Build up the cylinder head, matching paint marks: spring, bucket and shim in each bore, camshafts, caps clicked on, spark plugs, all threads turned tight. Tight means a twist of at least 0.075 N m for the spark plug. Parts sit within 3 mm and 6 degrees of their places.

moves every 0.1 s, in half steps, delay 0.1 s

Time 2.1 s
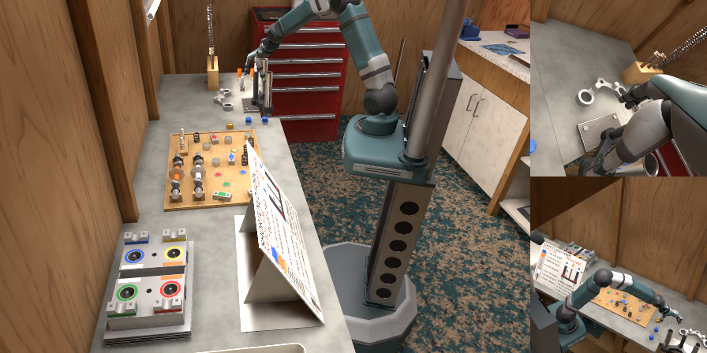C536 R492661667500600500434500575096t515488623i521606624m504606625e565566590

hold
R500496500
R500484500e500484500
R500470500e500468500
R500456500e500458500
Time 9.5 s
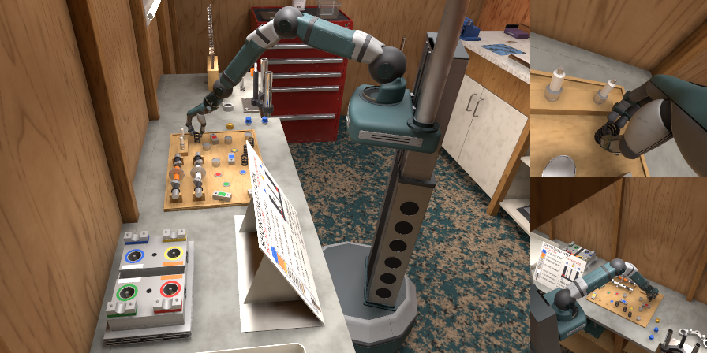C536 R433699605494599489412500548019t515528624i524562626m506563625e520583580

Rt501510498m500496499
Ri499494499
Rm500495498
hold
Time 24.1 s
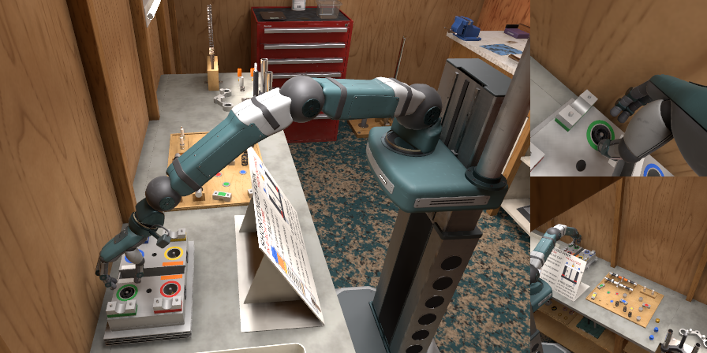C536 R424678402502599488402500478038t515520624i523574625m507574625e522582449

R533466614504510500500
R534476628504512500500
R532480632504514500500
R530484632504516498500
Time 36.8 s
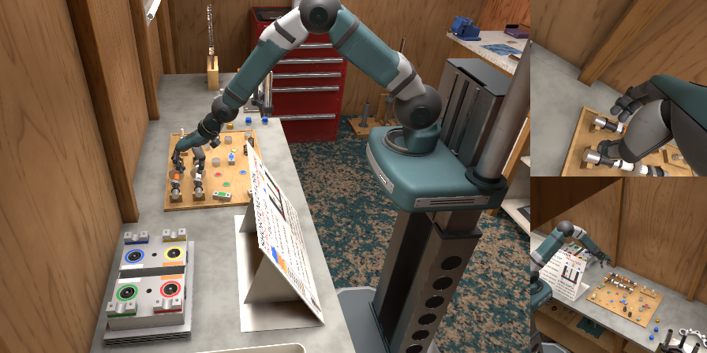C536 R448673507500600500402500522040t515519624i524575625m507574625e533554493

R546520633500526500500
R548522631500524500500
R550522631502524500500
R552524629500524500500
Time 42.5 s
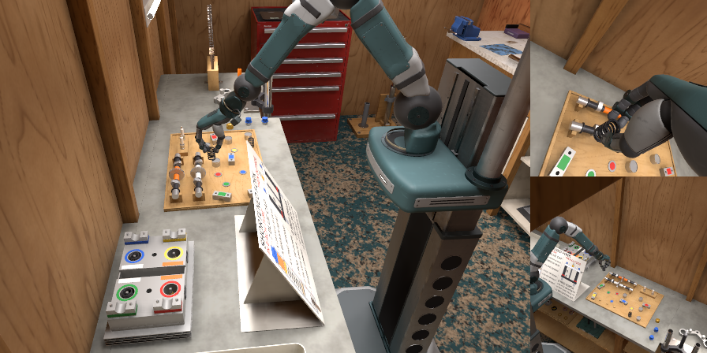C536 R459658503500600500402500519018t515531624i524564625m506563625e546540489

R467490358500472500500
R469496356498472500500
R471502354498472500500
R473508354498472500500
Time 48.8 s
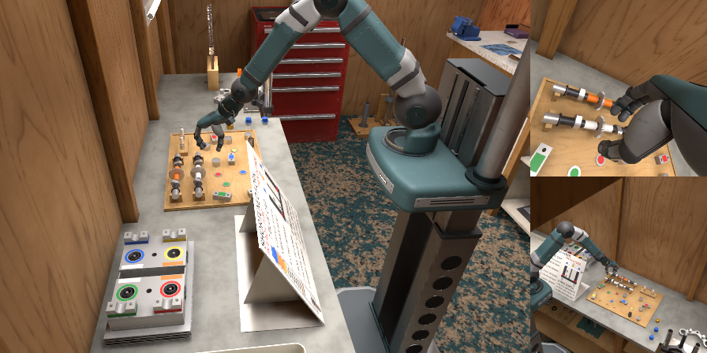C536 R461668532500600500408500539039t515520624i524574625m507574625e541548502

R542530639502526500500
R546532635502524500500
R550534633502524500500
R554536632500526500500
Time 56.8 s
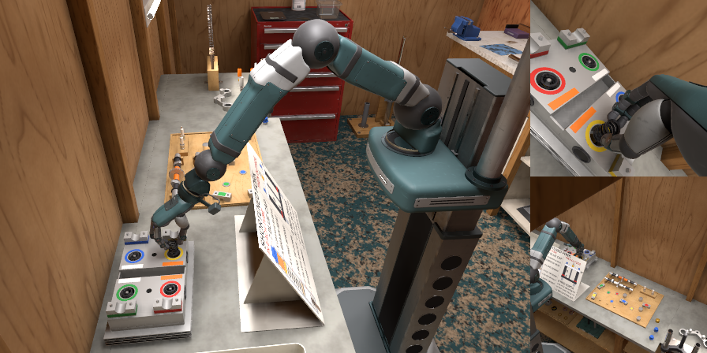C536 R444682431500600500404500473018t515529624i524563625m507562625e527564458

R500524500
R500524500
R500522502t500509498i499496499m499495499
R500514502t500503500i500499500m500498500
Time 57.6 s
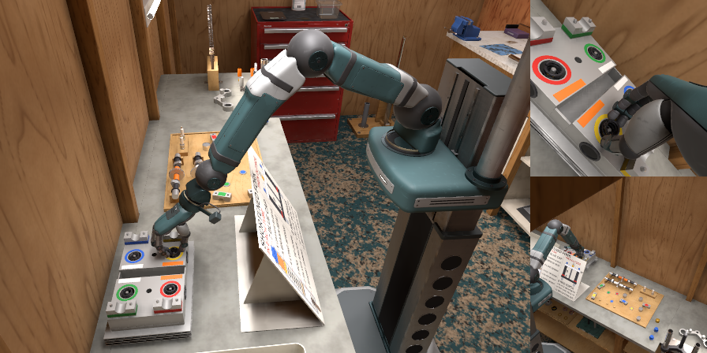C536 R444688431500600500404500473025t515526624i524566625m507566625e525568458

Rt500493500i500506500
Rt500497500m500504500
Rt501500500
Rt500501500
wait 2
R500478500
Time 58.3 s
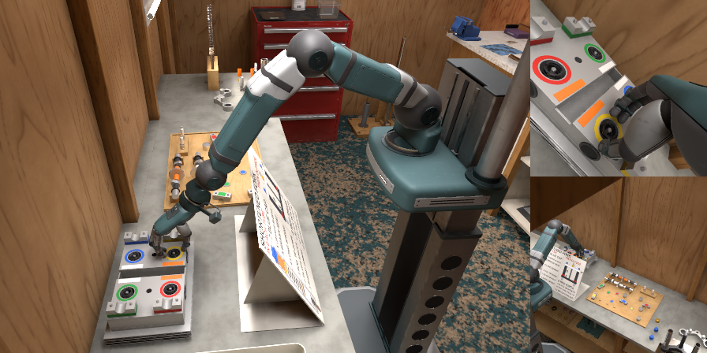C536 R444688431500600500404500473035t515521624i524572625m507572625e525568458

R500454502t500495500i500506500m500506500
R495436520500504500500
R487434543500508500500i500504500
R485446581500514500500
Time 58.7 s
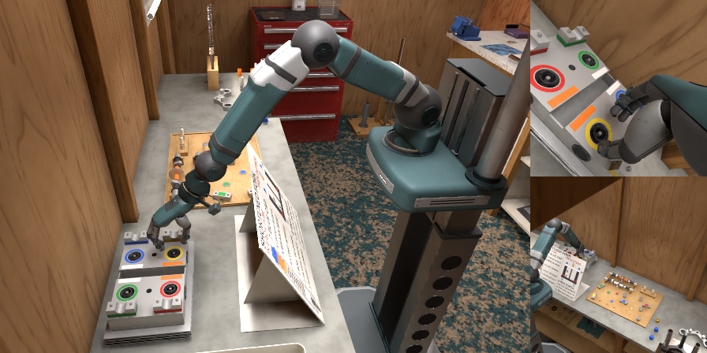C536 R443678434500600500403500475044t515517624i524577625m507577625e529560461

R491464614500520498500
R500480632500524498500
R508490637500524500500
R514496639500524500500
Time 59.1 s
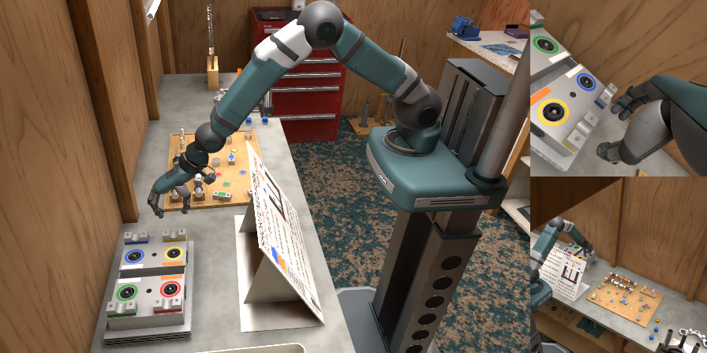C536 R442671457500600500401500489046t515517624i524577625m507578625e531554473

R518500639500524500500
R519502639500524500500
R521506640502526500500
R523510640500526500500
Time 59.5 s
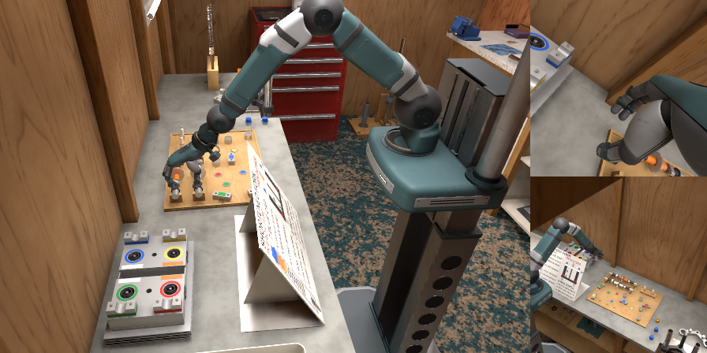C536 R446671486500600500400500508046t515516624i524577625m507578625e533552485

R523512640500526500500
R524516638502524500500
R526518638502524500500
R526522636500524500500
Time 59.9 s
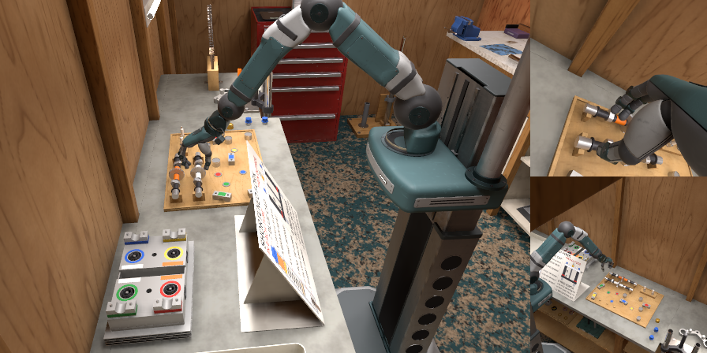C536 R452675518500600500404500529046t515516624i524577625m507578625e534554498

R528526636500524500500
R528532634500524500500
R526536632500524500500
R521544621500520500500
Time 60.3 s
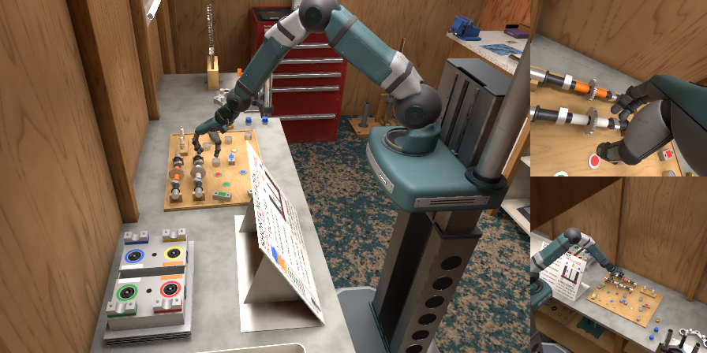C536 R457681546500600499411500546046t515516624i524577625m507578625e534561511

R516550605502516500500
R511548579502512500500
R507538553502508500500
R504520526
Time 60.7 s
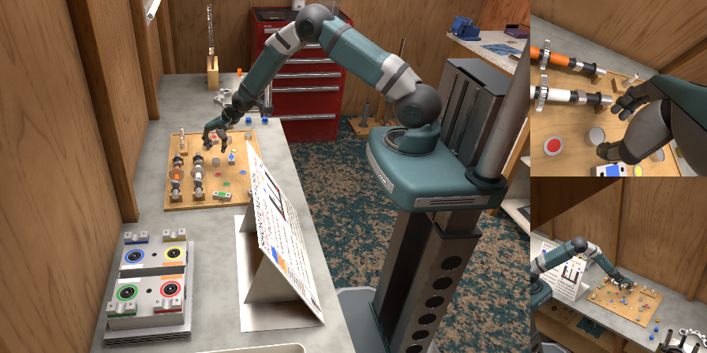C536 R459690562500600500416501554046t515516624i524577625m507578625e533571520

hold
hold
R500500500
R498502500
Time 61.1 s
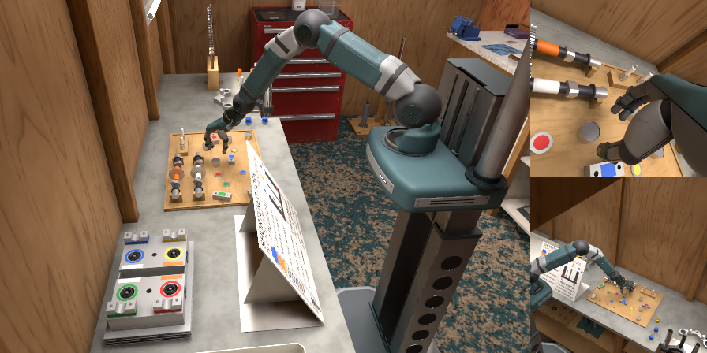C536 R459692564500600500416500554046t515516624i524577625m507578625e533572521

R496516492
R493530486500498500500
R493540486
R495540490500498500500
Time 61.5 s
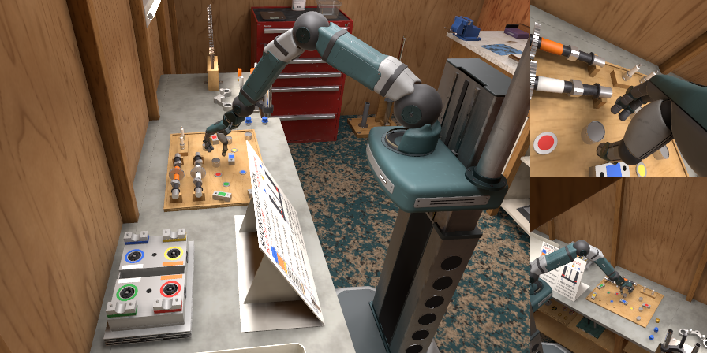C536 R458696562500600500415500553046t515516624i524577625m507578625e531576521

R496534494
R500526498
R500516500
hold
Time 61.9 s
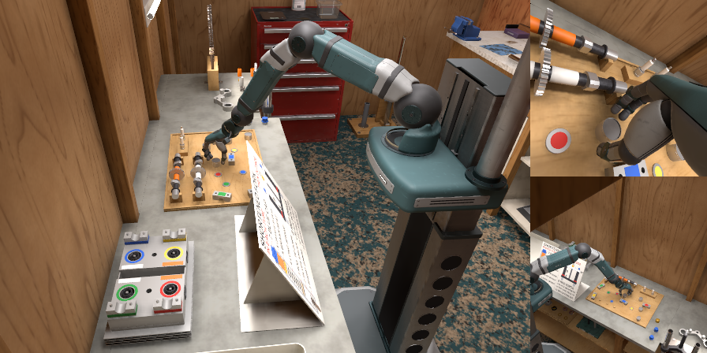C536 R458703561500600500415500553046t515516624i524577625m507578625e529580521

hold
Rt500506500i500495500m500495500
hold
Ri500495500m500495500
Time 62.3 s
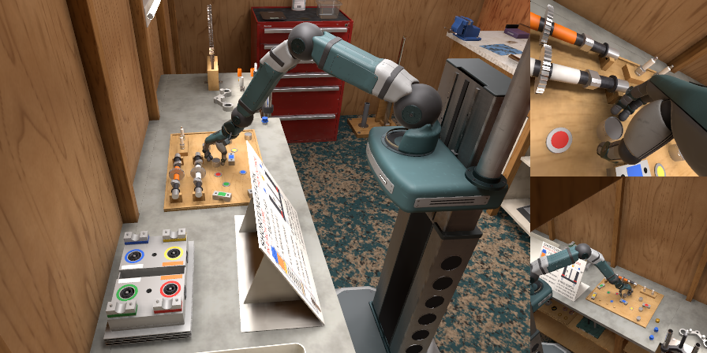C536 R458703561500600500415500553038t515520624i524573625m507574625e529580521

Rt500504500i500495500m500495500
Rt500504500i500495500m500495500
Ri500495500m500495500
Rt500504500i500495500m500495500
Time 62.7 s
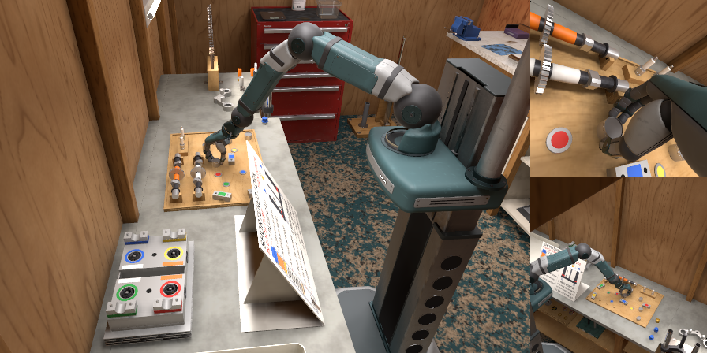C536 R458703561500600500415500553029t515524624i524568625m507568626e529580521

Rt500499500i500497500m500494500
Rt500504499i499498499m500498499
Rt501510498i499497499m499497498
Rt501515496i499496498m499496497
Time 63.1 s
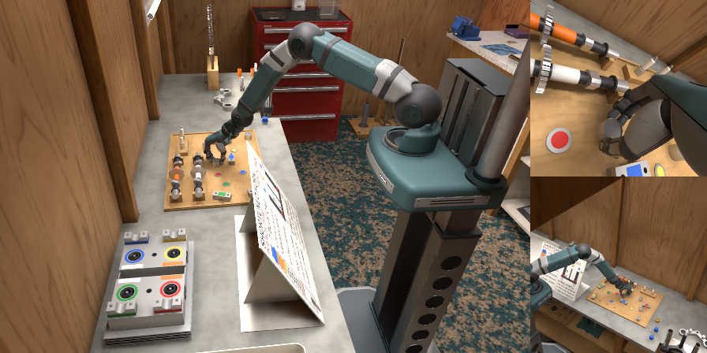C536 R458703561500600500415500553027t515524624i524566625m507566625e529580521

Rt501514497i499495499
Ri499493499m500494498
hold
Ri499493498
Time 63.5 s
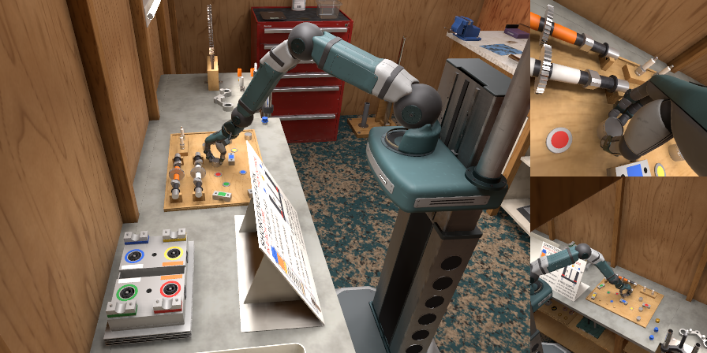C536 R458703561500600500415500553025t515526624i524566626m506567625e529580521

R500496500
R500476498
R502450494
R504424472500496500500
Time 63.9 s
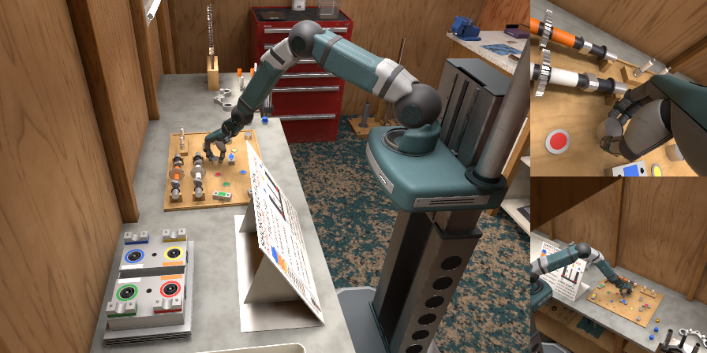C536 R458698561500600500415500553025t515526624i524566625m506566625e530576520

R505408446500492500500
R503406418500486500500
R498412398500484500500
R491428381500480498500
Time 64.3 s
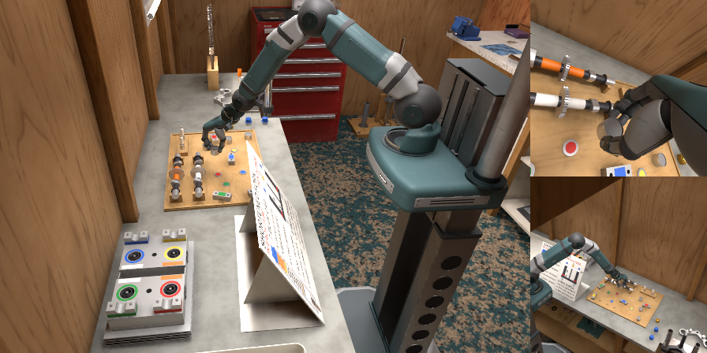C536 R459679545499600500411499545025t515526624i524566625m506566625e536558510

R484442373500476498500
R476454366500476498500
R472462362498476500500
R471470360498474500500
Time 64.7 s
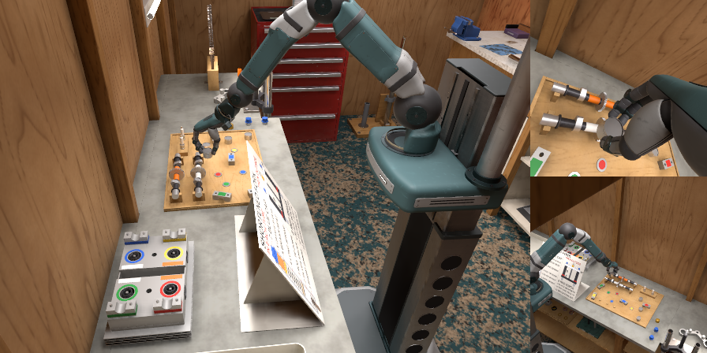C536 R455669519500600500404500529025t515526624i524566625m506566625e538549497

R469476360500472500500
R467484358500472500500
R465488358498474500500
R463494357498474500500
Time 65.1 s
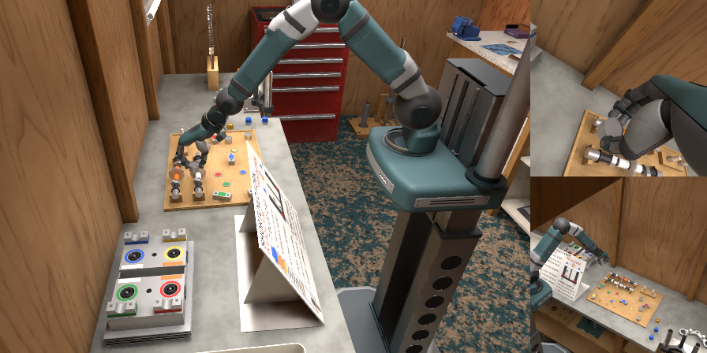C536 R448665490500600501400500509025t515526624i524566625m506566625e537548485

R463498359498474500500
R463502359498476500500
R463504359498476500500
R461508359500476500500
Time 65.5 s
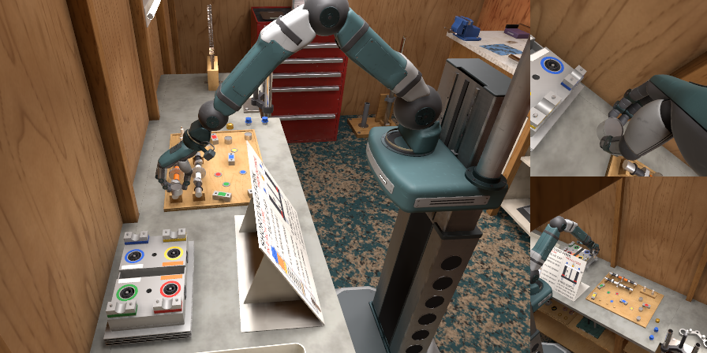C536 R439665457500600500401501489025t515526624i524566625m506566625e533552473

R460512361500478502500
R462516363498480502500
R462518363500480500500
R460522363500480500500
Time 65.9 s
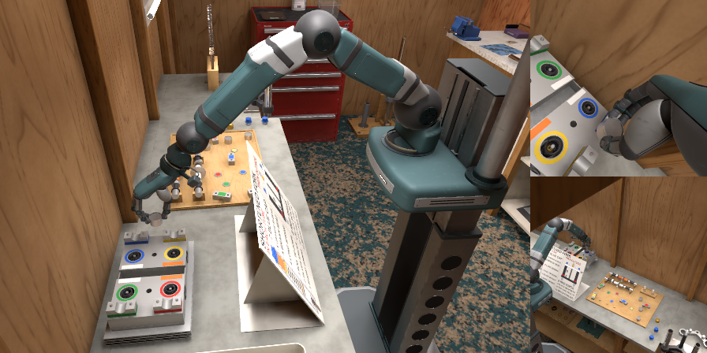C536 R431668432501600500403501475025t515526624i524566625m506566625e527563460

R462528367500482502500t500513497
R466532376498484502500
R471534388498486502500
R481538419498490502500
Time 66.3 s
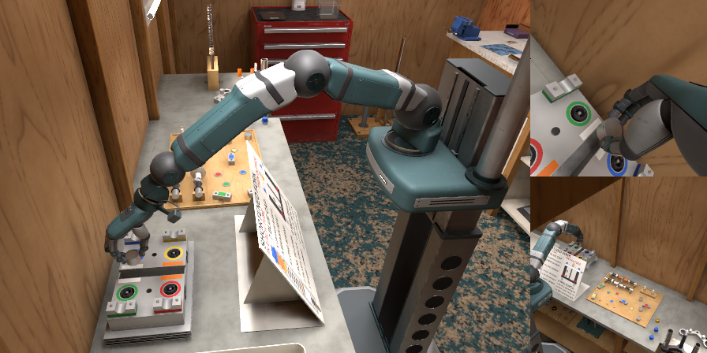C536 R424674406501600501407501463025t514526624i524566625m506567625e522581449

R491538451500494502500
R497524480
hold
R500500498
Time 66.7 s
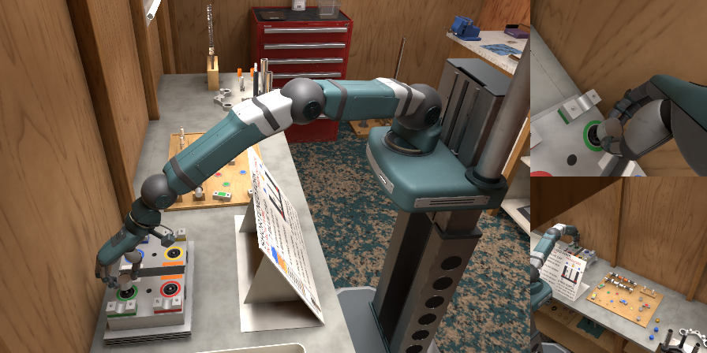C536 R423680399500600500408500460025t514526624i524566625m506567625e521589446

hold
hold
R500504500500500500500
R500510500
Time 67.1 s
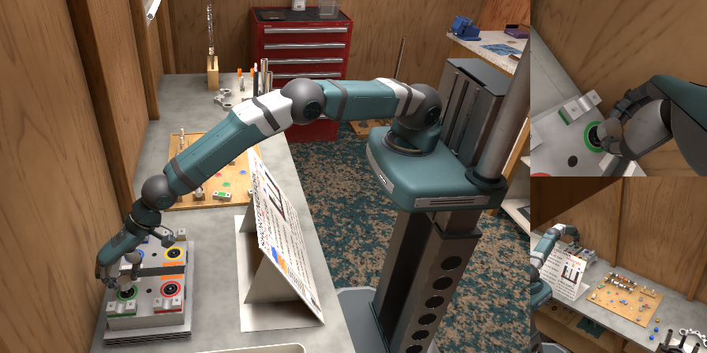C536 R423680399500600500408500460025t514526624i524566625m506567625e521590445

R500516498
R500520500
R500522500
R500520500
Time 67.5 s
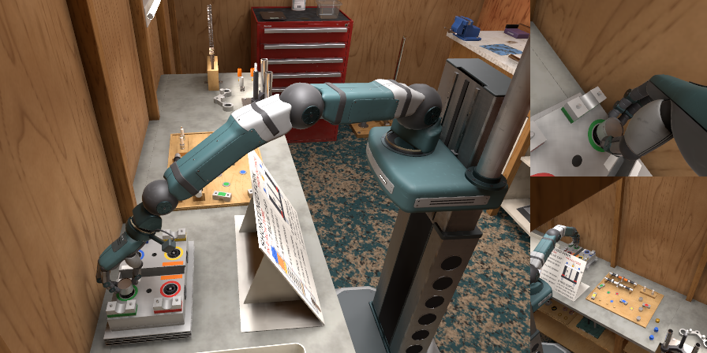C536 R423684399500600500408500460025t514526624i524566625m506567625e521593445

R500522500
R500522500t501510498i500495499m500496499
R500514500t500503500i500498500m500498500
Rt500499500i500501500m500501500
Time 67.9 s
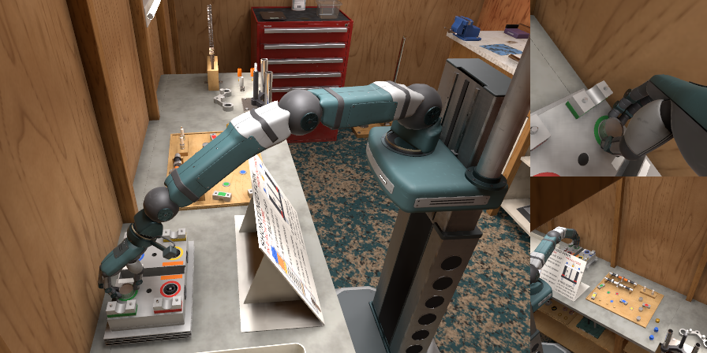C536 R423688399500600500408500460026t514525624i524566625m506567625e520596445

Rt500497500i499503500m500503500
Rt500495500i500505500m500505500
Rt501493500i500508500m500507500
Ri500506500
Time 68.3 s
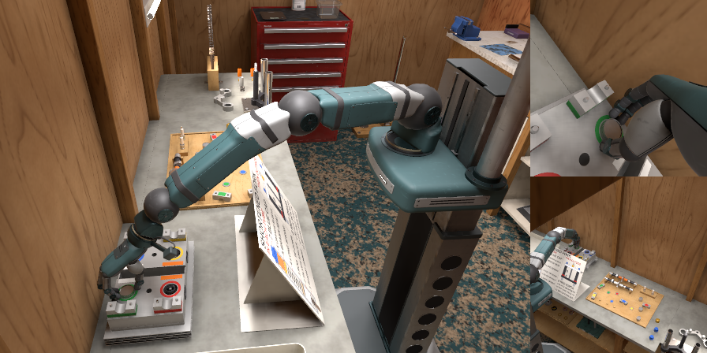C536 R423688399500600500408500460036t514520624i524571625m506572625e520596445

Rt501498500m500503500
hold
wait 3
R500476502
R502452506t501498500i500502500m500503500
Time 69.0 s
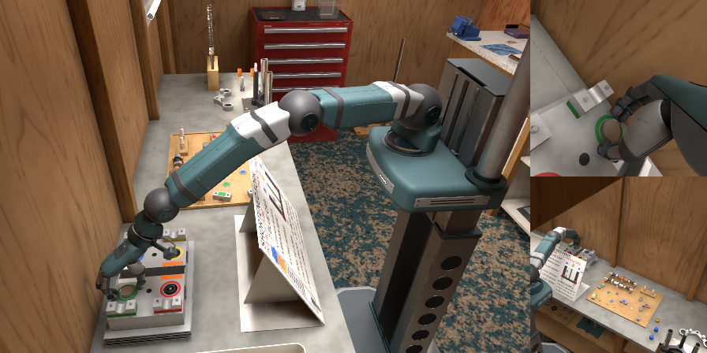C536 R423688399500600500408500460041t515518624i524575625m506575625e520595445

R510436529500504500500
R521436557500508500500i500502500
R529446590500512500500t500499500
R535460616500514500500
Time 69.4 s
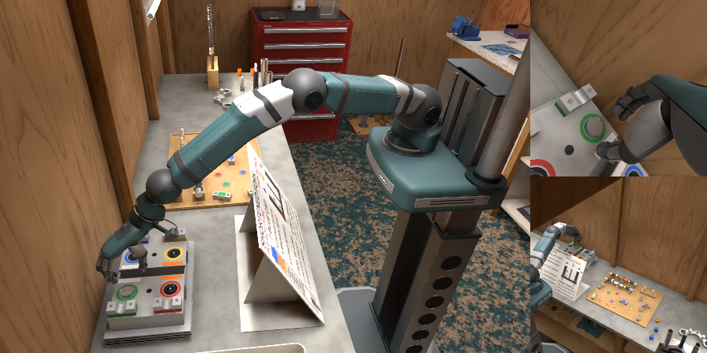C536 R426675407499600500407499464045t515517624i524577625m506577625e523576451

R536470628500516498500
R532476630500518498500
R528482632500520498500
R526484636500522498500
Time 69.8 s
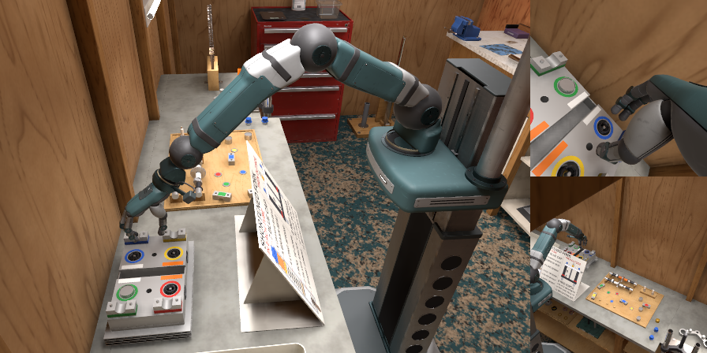C536 R433669434499600500403499476046t515517624i524577625m506578625e528560463

R522488638500522498500
R517494639502522498500
R515500639502522498500
R511504639500524500500
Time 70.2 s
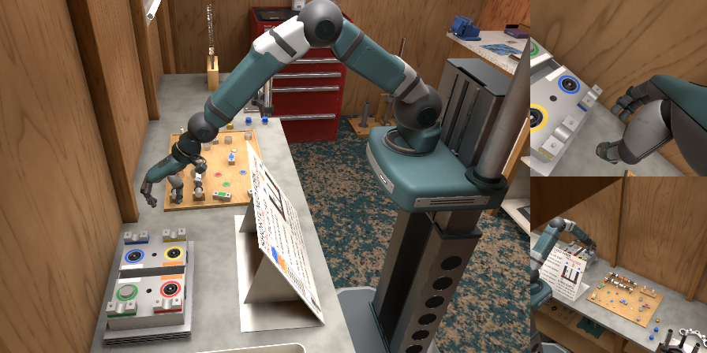C536 R438667462500600500400500492046t515517624i524577625m506578625e531554475

R509508639500524500500
R509512641500524500500
R507516641502524500500
R508520639500524500500
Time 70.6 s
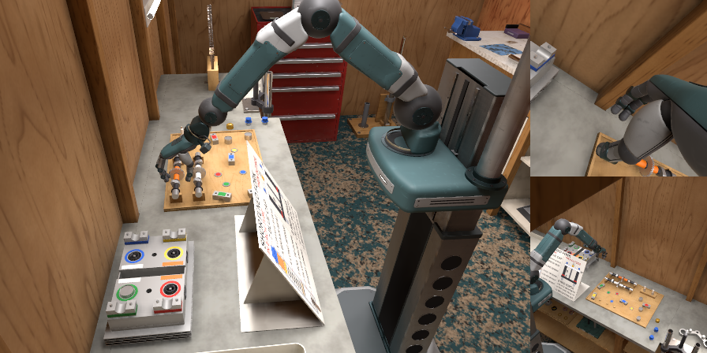C536 R440669491500600500401500511046t515517624i524577625m506578625e531554487

R506522639500524500500
R506524639500522500500
R508528637502522500500
R508530637502522500500
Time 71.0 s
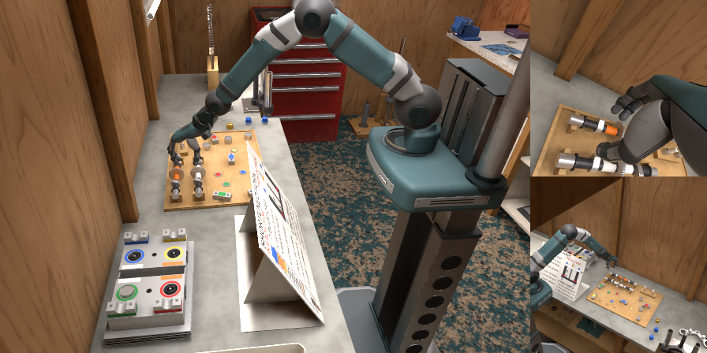C536 R441674519500600500404500528046t515517624i524577625m506578625e530560500

R508530635500522500500
R510532635500522500500
R512532635502520500500
R512532635502520500500
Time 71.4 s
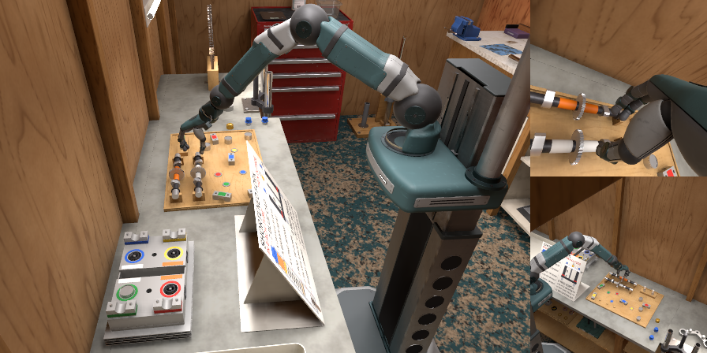C536 R442680548500600499410501543046t515517624i524577625m506578625e529570513

R514534633502520500500
R514534631502518502500
R516532623502518502500
R515528611500516500500
